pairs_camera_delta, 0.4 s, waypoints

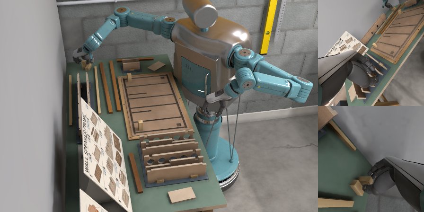R -432 -250 2219, 9 42 90, -98 -13 15, 32, tips 15 23 124, 21 70 125, 4 70 126. L 229 35 1640, -1 79 61, 100 6 -6, 21, tips 15 -29 124, 21 -65 125, 4 -65 126. Base. Camera 1197, 1 -79 -61

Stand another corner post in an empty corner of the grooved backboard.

R: position x=+0 y=+10 z=+7 rotation rx=+0.0 ry=+0.0 rz=+0.0 grip=+1 thumb thumb_x=+0 thumb_y=+0 thumb_z=+0 index index_x=+0 index_y=+0 index_z=+0 middle middle_x=+0 middle_y=-1 middle_z=+0 | L: position x=+0 y=+0 z=+0 rotation rx=+0.0 ry=-0.3 rz=-0.2 grip=-1 thumb thumb_x=+0 thumb_y=-1 thumb_z=-1 index index_x=+0 index_y=+0 index_z=+0 middle middle_x=+0 middle_y=+0 middle_z=+0 | base forward=+0 left=+0 turn_left=+0.0
